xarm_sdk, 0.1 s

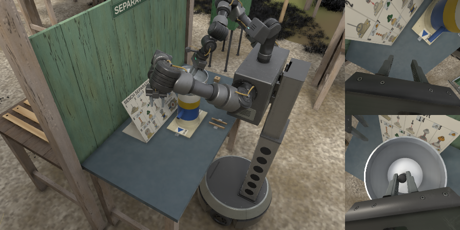R 401 88 363, 32 28 -91, 66 -75 -1, 20. L 477 319 281, 0 0 -100, -90 -44 0, 48. Base. Camera -134 1179 1194, 37 -62 -69, -86 -52 0
right.set_servo_cartesian([401.0, 88.4, 363.4, -179.6, -25.0, 40.9])
right.set_gripper_position(158)
left.set_servo_cartesian([477.3, 319.0, 281.5, -180.0, 0.2, -64.2])
left.set_gripper_position(374)
base.move(0.0, 0.0, 0.0)

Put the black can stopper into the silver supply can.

right.set_servo_cartesian([400.2, 87.9, 364.2, -179.6, -25.0, 40.9])
right.set_gripper_position(328)
left.set_servo_cartesian([476.9, 318.7, 281.4, -180.0, 0.2, -64.2])
